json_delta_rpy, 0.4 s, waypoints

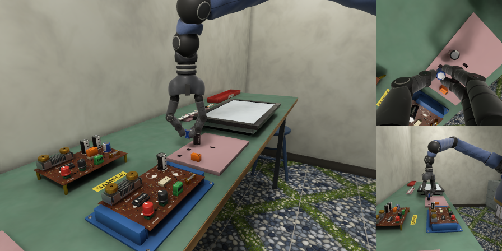R 742 -10 79, 1 -1 -100, -68 -74 0, 8, tips 0 -16 176, 15 16 178, -15 14 178. Camera 279 472 311, 65 -69 -31, -73 -69 -1

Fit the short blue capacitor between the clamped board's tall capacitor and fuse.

{"arm": {"position": {"x": -22.8, "y": 30.6, "z": 18.0}, "rotation": {"roll": -0.1, "pitch": 0.6, "yaw": -19.2}, "grip": 0.00, "thumb": {"thumb_x": 0.0, "thumb_y": 12.9, "thumb_z": -5.1}, "index": {"index_x": 0.0, "index_y": -13.0, "index_z": -5.0}, "middle": {"middle_x": 0.0, "middle_y": -10.0, "middle_z": -4.0}}}
